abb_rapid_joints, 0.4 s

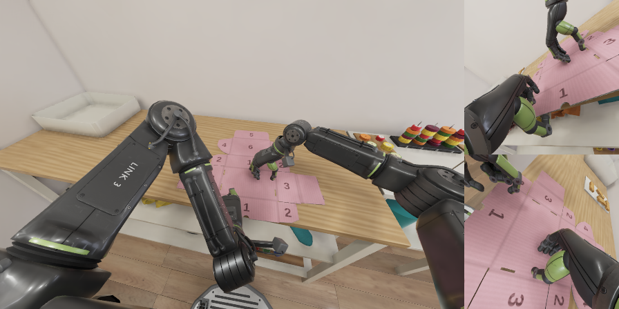R joints 80 30 -83 87 92 -68 -25, 497 -61 22, -3 -20 -98, 17 96 -20, 39, tips 15 19 124, 21 71 125, 4 74 125, -12 76 122, -28 78 109. L joints 99 -5 -128 135 45 -115 158, 347 46 17, 41 11 -91, -88 -21 -42, 33, tips 16 -13 109, 15 -80 110, 6 -44 74, -10 -40 66, -21 -39 59. Torso joints 381. Base. Head 8 43. Camera 102 12 496, 72 10 -68, 14 -99 0
T_ROB_R: MoveAbsJ [79.7,29.6,-83.1,86.6,91.5,-67.9,-25.5], vmax, fine, tool0;
T_ROB_R: g_MoveTo 38.9;
T_ROB_R: Set_thumb [15.2,18.7,124.1];
T_ROB_R: Set_index [20.9,71.3,125.1];
T_ROB_R: Set_middle [4.1,74.0,125.0];
T_ROB_R: Set_ring [-12.4,76.1,121.8];
T_ROB_R: Set_little [-27.7,77.7,109.0];
T_ROB_L: MoveAbsJ [98.9,-4.6,-127.7,134.6,44.9,-115.0,157.9], vmax, fine, tool0;
T_ROB_L: g_MoveTo 33.4;
T_ROB_L: Set_thumb [15.6,-13.4,109.5];
T_ROB_L: Set_index [15.3,-80.2,110.1];
T_ROB_L: Set_middle [6.0,-43.5,74.2];
T_ROB_L: Set_ring [-9.9,-40.0,65.9];
T_ROB_L: Set_little [-21.3,-39.1,59.4];
Set_torso [381.3];
Set_base [0.0,0.0,0.0];
Set_head [7.9,43.0];

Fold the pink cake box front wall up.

T_ROB_R: MoveAbsJ [78.7,29.5,-84.5,85.9,90.2,-68.0,-25.7], vmax, fine, tool0;
T_ROB_R: g_MoveTo 42.8;
T_ROB_R: Set_thumb [15.2,18.7,123.8];
T_ROB_R: Set_index [20.9,76.7,125.7];
T_ROB_R: Set_middle [3.2,76.1,125.1];
T_ROB_R: Set_ring [-12.5,75.9,121.8];
T_ROB_R: Set_little [-27.7,77.3,109.0];
T_ROB_L: MoveAbsJ [94.6,-0.1,-129.2,131.9,36.4,-113.4,152.1], vmax, fine, tool0;
T_ROB_L: g_MoveTo 33.7;
T_ROB_L: Set_thumb [15.6,-13.2,109.5];
T_ROB_L: Set_index [15.1,-80.3,110.1];
T_ROB_L: Set_middle [6.0,-43.5,74.3];
T_ROB_L: Set_ring [-9.9,-40.2,65.6];
T_ROB_L: Set_little [-21.2,-39.4,59.2];
Set_torso [380.0];
Set_base [0.0,0.1,0.0];
Set_head [7.8,43.0];
